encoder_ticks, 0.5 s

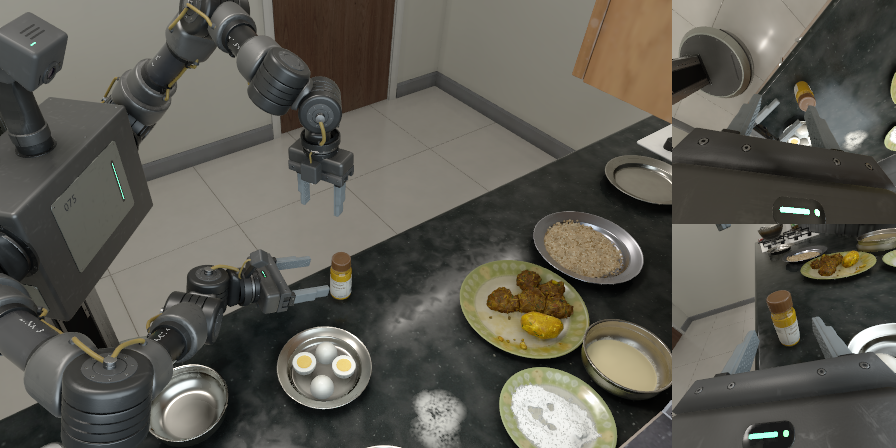R joints 100 28 -120 127 9 -57 -80, 564 -8 82, 76 59 -26, 61 -79 0, 75. L joints 139 -2 -134 77 -57 57 -121, 563 77 198, 1 -1 -100, 96 -30 1, 62. Torso joints 590. Camera 743 -686 846, -15 73 -67, 98 20 1
3188,2367,686,3493,2146,1401,1141,75,3632,2026,528,2921,1396,2701,673,62,590

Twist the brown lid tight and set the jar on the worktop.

3248,2382,683,3538,2080,1390,1225,75,3634,2024,527,2918,1396,2704,671,62,588
